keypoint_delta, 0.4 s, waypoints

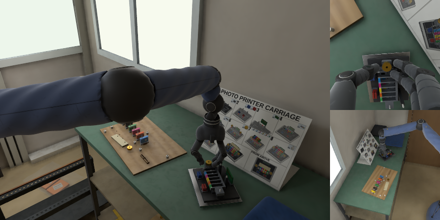R 172 665 804, 0 100 -1, 100 0 0, 30, tips 0 -25 176, 15 30 179, -15 24 178. Base. Camera 736, 0 47 88, 100 1 0

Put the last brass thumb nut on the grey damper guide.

R499500501505501499496501499t500500500i500494499m500500500 B500500500
